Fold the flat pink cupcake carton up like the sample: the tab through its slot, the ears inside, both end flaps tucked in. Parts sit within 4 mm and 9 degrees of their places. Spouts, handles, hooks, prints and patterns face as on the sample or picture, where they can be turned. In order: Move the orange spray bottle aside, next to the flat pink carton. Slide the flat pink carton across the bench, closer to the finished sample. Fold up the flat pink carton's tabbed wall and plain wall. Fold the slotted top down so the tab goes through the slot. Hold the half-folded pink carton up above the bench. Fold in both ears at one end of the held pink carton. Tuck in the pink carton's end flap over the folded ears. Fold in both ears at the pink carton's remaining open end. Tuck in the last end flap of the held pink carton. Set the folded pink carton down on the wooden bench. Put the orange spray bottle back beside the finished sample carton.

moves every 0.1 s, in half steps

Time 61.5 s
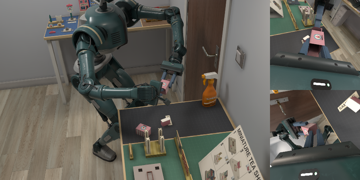C536 R520723548536556575470583452013e434707539 L525726560460550423411500546036e546679675

R507496514
R507498511
hold
R500500503
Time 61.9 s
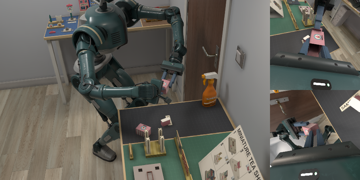C536 R521723549536556575470583452012e434707539 L525726560460550423411500546036e547679676

R497498495
R492498485
R487500476499500502500
R485504472
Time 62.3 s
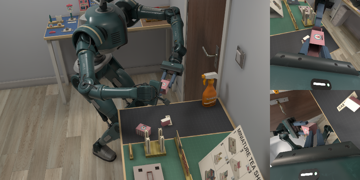C536 R519722545535557574470582452013e434707539 L525726560460550423411500546036e546679675

R488504471497500500500
R488504474
R492502485
hold
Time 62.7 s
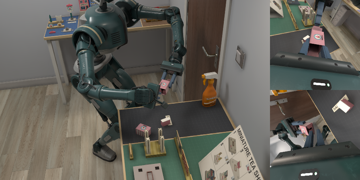C536 R516723541535557574470582451013e433706538 L525726560460550423411500546036e546679675

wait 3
R502506501502498501500
R502510501503498500500
R505508504
R506504508
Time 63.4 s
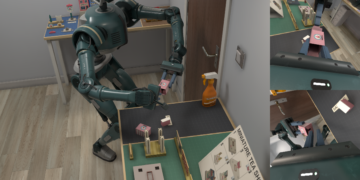C536 R517724541535556575471582452013e434706539 L525726560460550423411500546036e546679675

R505498512
R505496512
R505498512
R505502512
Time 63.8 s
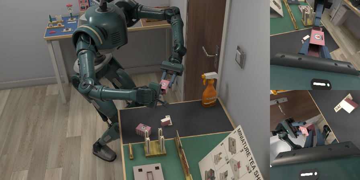C536 R518724544535556575471582452013e434707539 L525726560460550424411500547036e546679675

R507498514
R509492518500500500496
R508490515
R507492511
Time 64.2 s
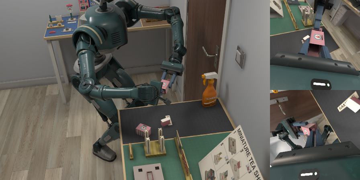C536 R520723547535556575471582451007e435707539 L525726560460550423411500546036e546679675

R505496507
hold
L500500500
hold
hold
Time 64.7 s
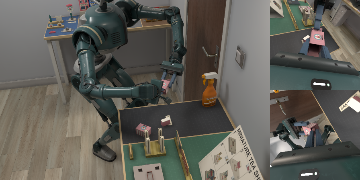C536 R521722548535556575471582452007e435707539 L525726560460550423411500546036e546679675

R500502503
R502502507
R504494511
R505488512500498500500
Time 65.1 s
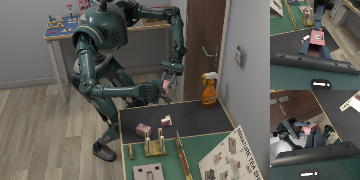C536 R521722549535556575471582452007e435707539 L525726560460550423411500546036e546679675

R505490509
R505494507
R505496507
R503498505
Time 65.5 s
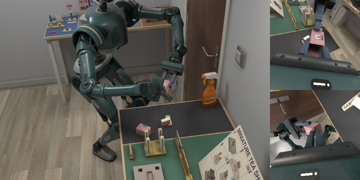C536 R522721550534557575471582451008e436707539 L526726560460550423411500546036e547679676

R502498504
R500498503
R499498502
R500498500
R500498500
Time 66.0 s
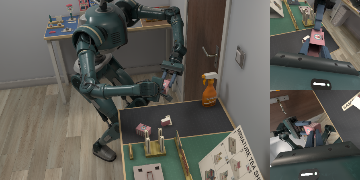C536 R521721550534557575471582451008e436707539 L525726560460550423411500546036e547679676

R498498496
R493492486
R491488477501500498500
R491488477497494487500
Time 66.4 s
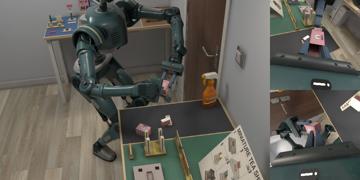C536 R520719547535556575473583451007e436706539 L525726560460550423411500546036e546680675

R490492481494484476500
R492492485485474462500
R495494491481464448500
R498496493478460439500
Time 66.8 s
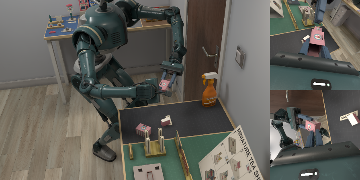C536 R518717544536553577512579440007e436706539 L525726560460550423411500546036e546679675

R498498496477458437540
R498498499479460441540
R500500500480464446538
R500506500479466451500
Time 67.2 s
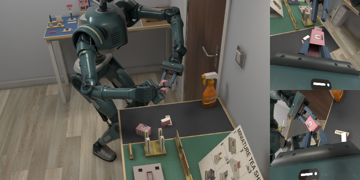C536 R518717544536551578560552439033e437708540 L525726560460550423411500546036e546679675

R500508503479468451500
R502512504479468451500
R502514504477470452500
R502512504481474460500
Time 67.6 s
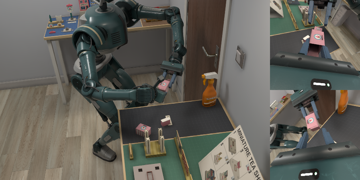C536 R519720544536552578585516450049e437711540 L525726560460550423411500546036e546679675

R502508504488482471500
R503506503494492485500
R502502501498498496500
R500500500
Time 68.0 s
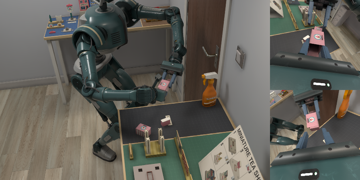C536 R519721545536552578589505455049e437712541 L525726560460550423411500546036e546679675

hold
hold
R488506505
R477512512
R476514519502500501500
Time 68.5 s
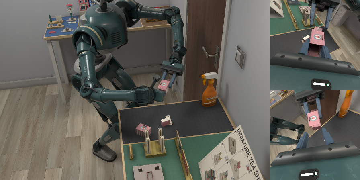C536 R516722546536552578589505455049e434713541 L525726560460550423411500546036e546679675

R482514527
R491512526
R499506520
R504502514
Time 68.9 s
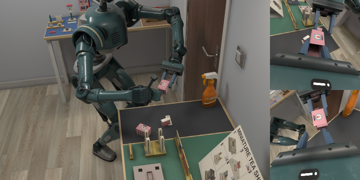C536 R514724551536551578589506455049e429715541 L525726560460550423411500546036e546679675

R504500508
R502498507
R502498507
R503500505501500498500
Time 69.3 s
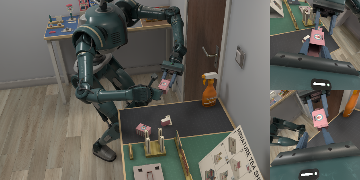C536 R515724552536552578589506455049e429715541 L526726560460550423411500546036e547679676

hold
R502498504
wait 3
R500500503
R500500500
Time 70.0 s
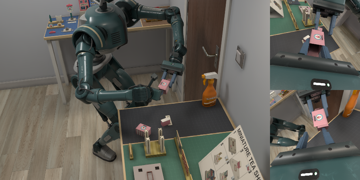C536 R515725552537551578589506454049e429715541 L525726560460550423411500546036e547679676

R498500499
R500500497
R500500497
R500500494
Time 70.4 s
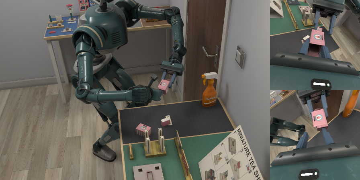C536 R514725552536551578589506455049e429715541 L525726560460550423411500546036e546679675

R504494483
R509486471
R520482470
R525482477
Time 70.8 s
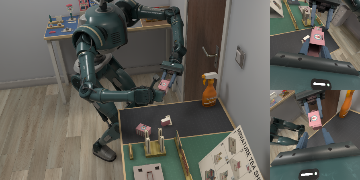C536 R517722546536551578589506455049e434713541 L525726560460550423411500546036e546679675

R517488486
hold
hold
hold
hold
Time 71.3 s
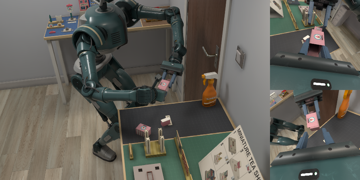C536 R519721545536551578589506455049e437712541 L525726560460550423411500546036e546679675

R504506508
R509512518
R514518530
R516522534502500501497
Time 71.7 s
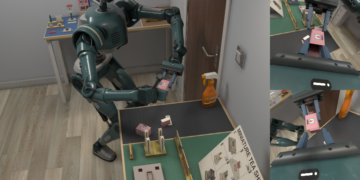C536 R521724550536551578589506455048e437713541 L525726560460550423411500546036e546679675

R516522531
R510516522500500500497
R505508512
R500502503500500500497
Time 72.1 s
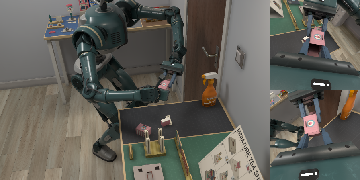C536 R523726554536551578589506455040e437716543 L525726560460550423411500546036e546679675

hold
R500498500500500500497
R500498500
R500498500500500500497
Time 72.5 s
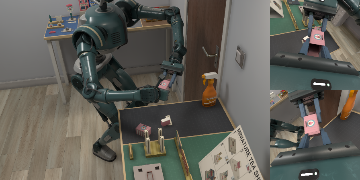C536 R523726554536551578589506455037e437716543 L525726560460550423411500546036e546679675

R500500500
hold
L500502500500500500514
hold
hold
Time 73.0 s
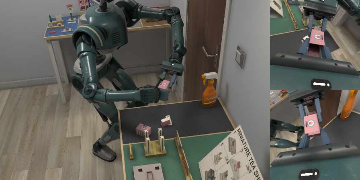C536 R523726554536551578589506455036e437716543 L525726560460550423411500546046e547680675

hold
hold
hold
hold
L502498504504500498500
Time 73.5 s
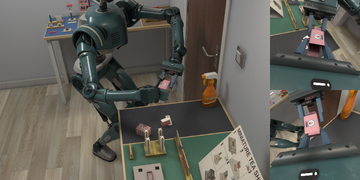C536 R523726554536551578589506455036e437716543 L525726560460550424411500546050e546680675

L504498511511500496500
L507498516518500494500
L510498519524500494500
L512496523525498492500
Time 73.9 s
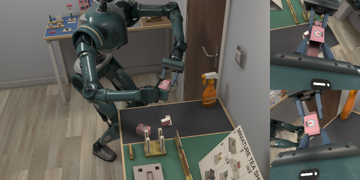C536 R523726554536551578589506455036e437716543 L527725564463563432411497546050e545672674

L512496523525498492500
L510498519519500495500
L507500514514500496500
hold
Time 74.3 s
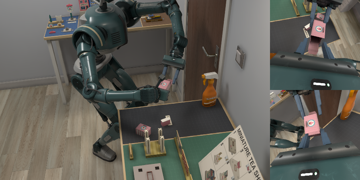C536 R523726554536551578589506455036e437716543 L529725568466572440411495545050e542664673

L502498501
hold
L500500500
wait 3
L503500500502502501500
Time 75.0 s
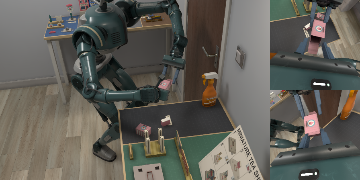C536 R523726554536551578589506455036e437716543 L529725568466573440411495545050e542664673

L503500500500502503460
L500502500500502503460
L500502500500500500461
hold
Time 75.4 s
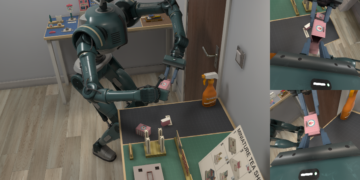C536 R523726554536551578589506455036e437716543 L530725568465572441411494545025e542665673

L500498500500500500500
hold
hold
hold
L498502499
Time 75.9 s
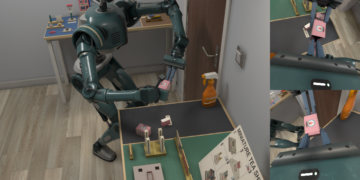C536 R523726554536551578589506455036e437716543 L530725568465572441411494545007e542665673

L495502493
L493502486
L493502484
L492502485
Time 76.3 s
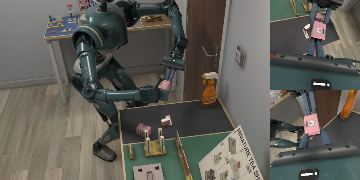C536 R523726553536551578589507455036e437716543 L529725565465572441411494545007e541666671

L493502489
L497500497
L504496511
L512492520498502499500
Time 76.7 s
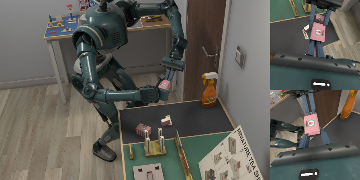C536 R523726554536551578589506455036e437716543 L528725565464572441411494545007e541666670

L513492519494510492500
L508492515489520483500
L509490518483532473500
L510490519478542464500
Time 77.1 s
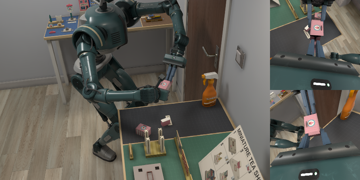C536 R523726554536551578589506455036e437716543 L530723569465572440419509558007e544665675

L512492520478546461500
L509494521478548461500
L510498519479550459500
L510502519479552456506
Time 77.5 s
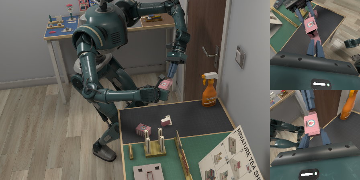C536 R523726554536551578589506455036e437716543 L533722574465573441453541578007e547668680

L510504519479558454500
L509506521479560451500e508512512
L510510519480558452500e505504509
L509514518485552459500
